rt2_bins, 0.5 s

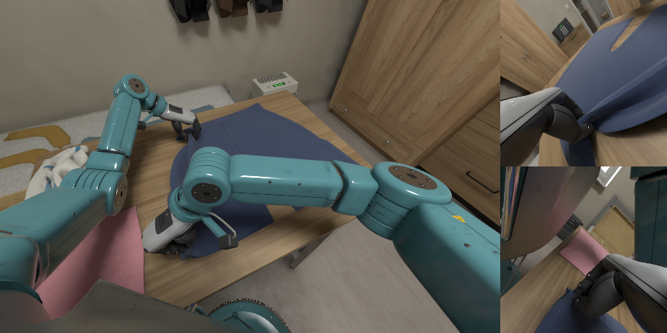R 257 194 301, 0 0 -100, -56 83 0, 0, tips 14 30 123, 21 43 123, 4 43 124. L 609 349 260, 2 -2 -100, -55 83 -2, 0, tips 17 -42 123, 17 -59 125, 5 -54 125. Base. Head 15 52. Camera 192 19 720, 60 16 -79, 26 -97 0

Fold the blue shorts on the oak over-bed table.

0 130 125 135 128 128 128 255 128 128 128 128 128 128 128 128 128 129 127 131 128 128 128 255 128 128 128 128 128 128 128 128 128 128 128 128 128 128
